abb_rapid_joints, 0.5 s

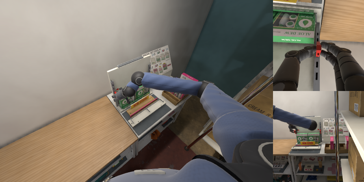R joints 58 36 -72 121 -65 -52 33, 727 15 1094, 57 32 -75, -46 89 3, 8, tips 0 -16 176, 15 15 178, -15 14 178. Torso joints 932. Base. Camera 136 -23 1749, 68 -14 -72, -20 -98 0
MoveAbsJ [58.1,35.6,-72.0,121.3,-64.7,-52.0,33.1], vmax, fine, tool0;
g_MoveTo 7.8;
Set_thumb [0.0,-15.8,175.9];
Set_index [15.2,14.6,177.7];
Set_middle [-15.2,14.4,178.1];
Set_torso [932.4];
Set_base [0.0,0.0,0.0];

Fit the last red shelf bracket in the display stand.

MoveAbsJ [58.1,35.4,-71.9,120.8,-64.4,-51.9,32.6], vmax, fine, tool0;
g_MoveTo 0.0;
Set_thumb [0.0,6.8,164.6];
Set_index [15.2,-3.2,170.0];
Set_middle [-15.2,-5.1,169.4];
